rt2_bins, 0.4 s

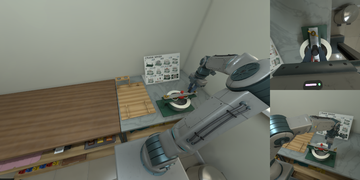R 367 -406 203, 1 2 -100, -100 2 0, 23. Base. Head -14 46. Camera 2 130 695, 68 -17 -72, -25 -97 0

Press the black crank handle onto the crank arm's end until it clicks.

0 128 128 121 128 128 128 220 128 128 128 128 128
